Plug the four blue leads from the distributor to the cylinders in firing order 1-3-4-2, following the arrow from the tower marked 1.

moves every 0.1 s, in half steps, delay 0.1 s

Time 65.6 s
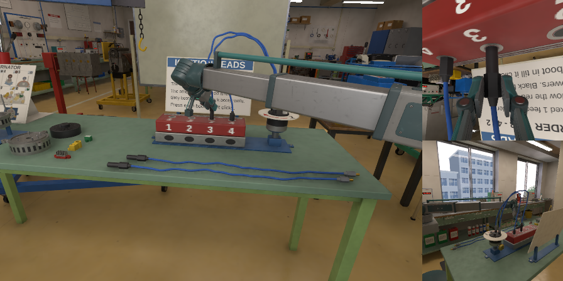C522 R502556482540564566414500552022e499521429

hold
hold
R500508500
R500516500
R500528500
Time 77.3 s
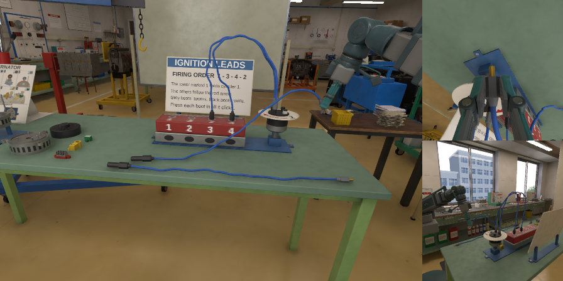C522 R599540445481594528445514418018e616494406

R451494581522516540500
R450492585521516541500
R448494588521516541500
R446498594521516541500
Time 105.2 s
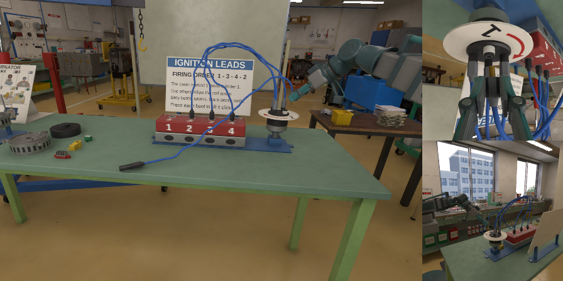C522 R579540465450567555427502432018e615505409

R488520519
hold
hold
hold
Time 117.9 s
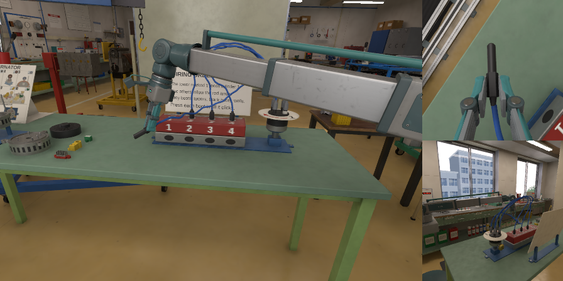C522 R453558428473596496447489584015e489506417

R514464571532486461500
R511472574532486464500
R509478577532484464500
R508484579532486464500
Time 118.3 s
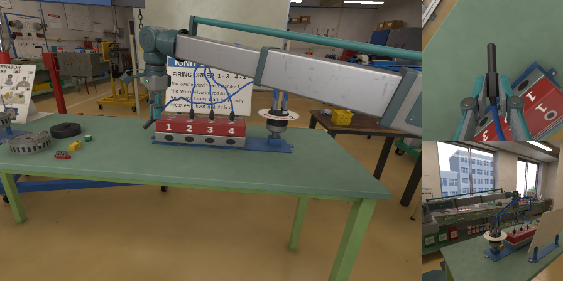C522 R456551440494599512437487577015e479499419

R507488580533486463500
R508490582533486463500
R507492583533484463500
R506492585532484464500
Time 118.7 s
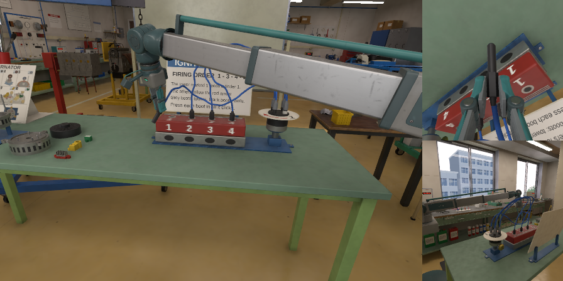C522 R457549453513595530428488569015e470499422

R505492586532486464500
R505492589532486464500
R506496595532486464500
R507500603531484463500
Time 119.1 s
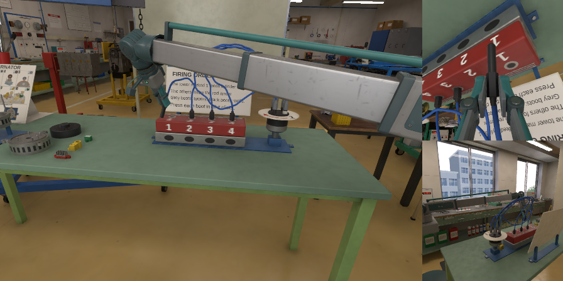C522 R458548467528583548421492560015e463503426

R509512600528486466500
R510530586523490473500
R510534560517492481500
R507524533
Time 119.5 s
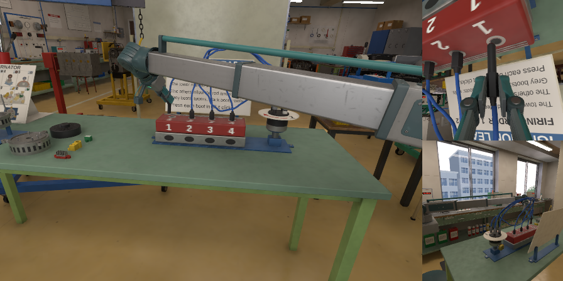C522 R459550483538568562415499553015e458512434

hold
hold
hold
hold
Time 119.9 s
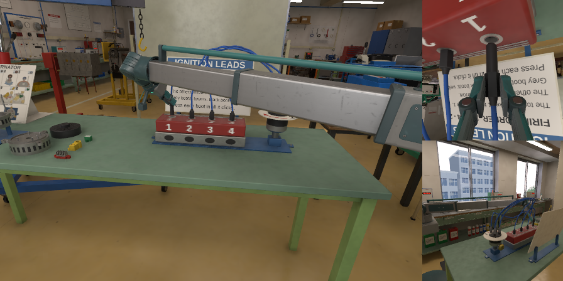C522 R460553487540564566414500551018e458517436

hold
hold
R500506500
R500510500
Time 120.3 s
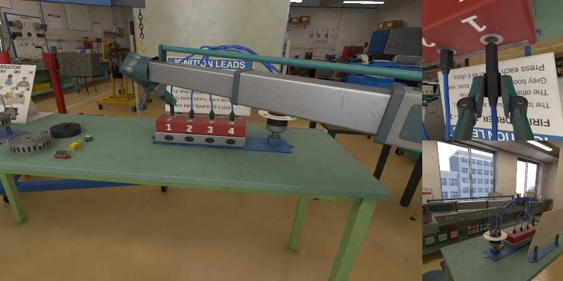C522 R460553487540564566414500551021e458517436

R500516500
R500516500502502501500
R500516500
R500514500
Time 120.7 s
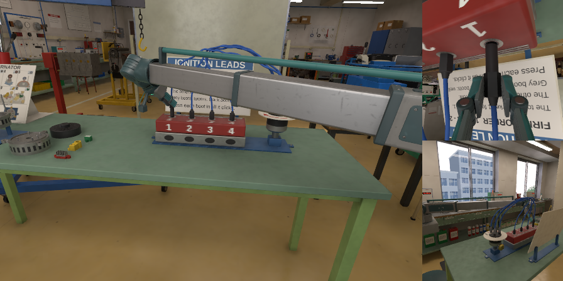C522 R460555487540564566414500552022e458519436

hold
hold
hold
hold
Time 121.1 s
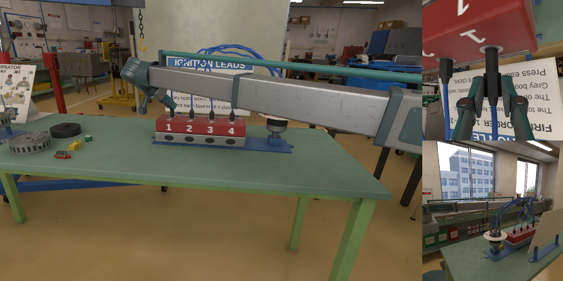C522 R460556487540564566415500552022e458521436

hold
R500508500
R500516500
R500526500
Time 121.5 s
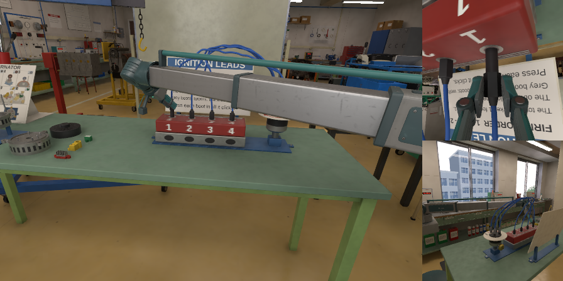C522 R460557487540564566415500552022e458521436

R500532500
R500538500
R500544500
R499544502
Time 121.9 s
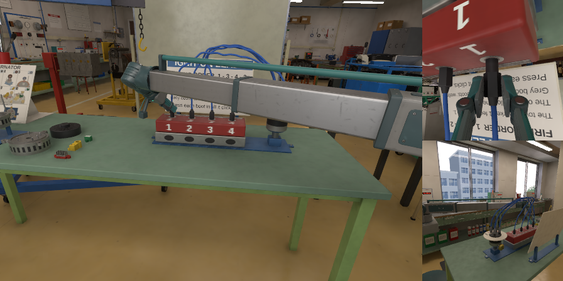C522 R460560487540563567415499552022e458525435

R499546502
R500536503
R500524503
R500512503
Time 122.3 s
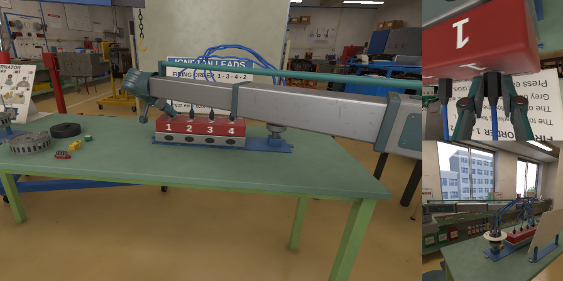C522 R460565487540562567415499552022e458529435

R500506503
R500500503
R500496503
hold
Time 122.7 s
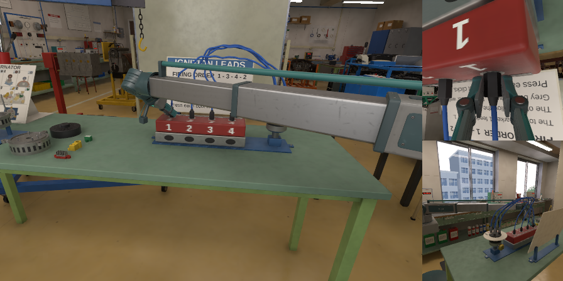C522 R460565487540563567415499552022e458529435

hold
R500496500500498500528
hold
hold
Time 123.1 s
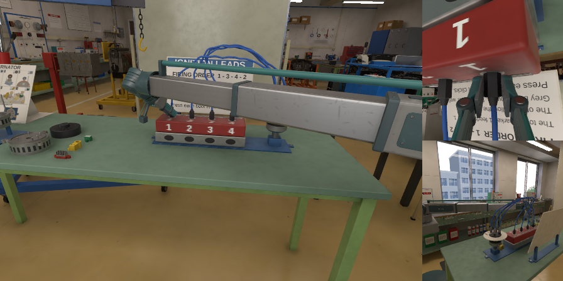C522 R460564487540564566415500552022e458528436

hold
hold
hold
hold
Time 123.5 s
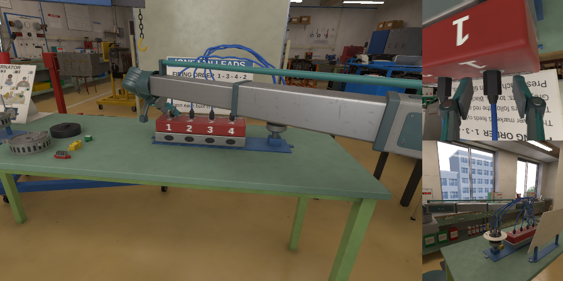C522 R460564487540564566414500551050e458528435

R496494495
R493488487
R485476476
R481468465
R481456453
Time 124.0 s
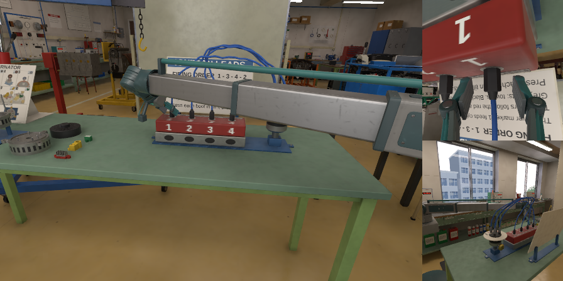C522 R459562485540564566414500551050e457526434

R482448438
R487438422
R494432410
R501430403
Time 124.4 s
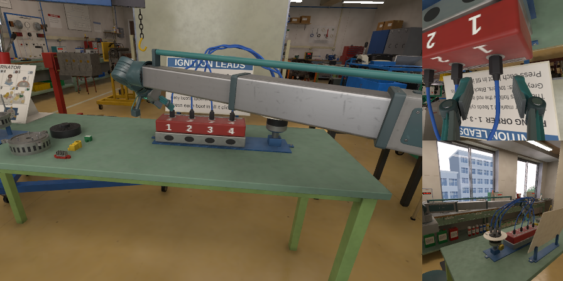C522 R456554476539564566414500551050e455519425

R505430401
R505438414
R505450431
R504468455
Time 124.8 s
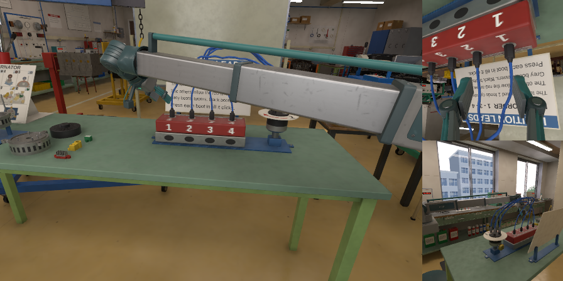C522 R456543461539564566414500551050e456509411

hold
hold
hold
hold
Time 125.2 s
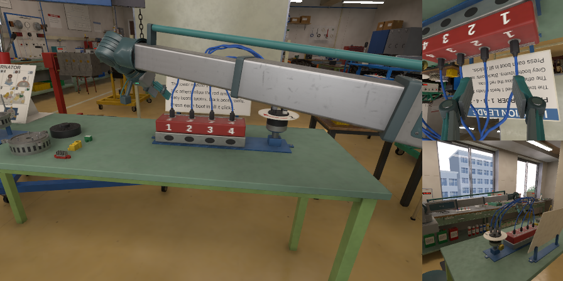C522 R457539455539564566414500551050e456505406

hold
hold
hold
hold
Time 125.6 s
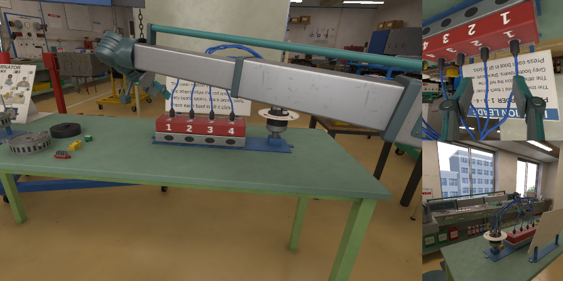C522 R457539455540564566414500551050e456505406

hold
hold
hold
hold
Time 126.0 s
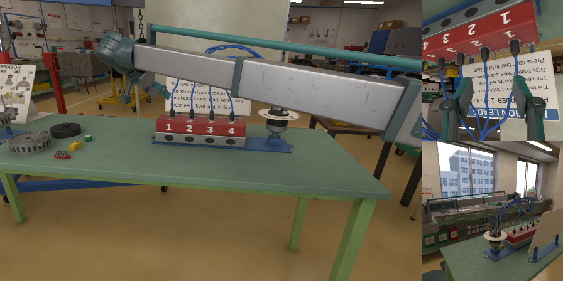C522 R457539455540564566414500551050e456505406

done
